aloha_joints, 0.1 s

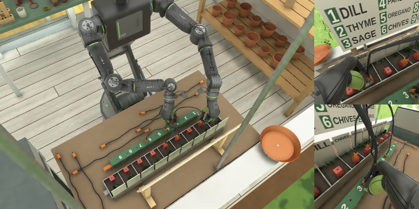R joints 64 6 -77 69 23 -94 138, 611 -33 869, 37 24 -90, 36 -93 -10, 3, tips 15 33 125, 16 59 127, 6 43 74, -10 40 66, -21 39 60. L joints 82 17 -96 41 102 -40 24, 703 91 914, -10 -41 -91, -99 6 9, 2, tips 15 -35 125, 16 -60 126, 6 -43 74, -10 -40 66, -22 -39 59. Torso joints 442. Base. Camera 1141 -536 2206, -43 31 -85, 55 83 3
[1.428, 0.292, -1.676, 0.713, 1.779, -0.701, 0.423, 0.02, 0.015, -0.035, 0.125, 0.016, -0.060, 0.126, 0.006, -0.043, 0.074, -0.010, -0.040, 0.066, -0.022, -0.039, 0.059, 1.110, 0.105, -1.343, 1.212, 0.406, -1.633, 2.413, 0.03, 0.015, 0.033, 0.125, 0.016, 0.059, 0.127, 0.006, 0.043, 0.074, -0.010, 0.040, 0.066, -0.021, 0.039, 0.060, 0.442, 0.000, 0.000, 0.000]

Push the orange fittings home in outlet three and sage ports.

[1.427, 0.293, -1.677, 0.714, 1.778, -0.700, 0.424, 0.00, 0.019, -0.064, 0.111, 0.022, -0.031, 0.111, 0.006, -0.043, 0.071, -0.010, -0.040, 0.063, -0.021, -0.039, 0.057, 1.109, 0.104, -1.344, 1.213, 0.406, -1.633, 2.414, 0.00, 0.019, 0.068, 0.107, 0.023, 0.024, 0.105, 0.006, 0.043, 0.071, -0.010, 0.040, 0.063, -0.020, 0.039, 0.057, 0.442, 0.000, 0.000, 0.000]
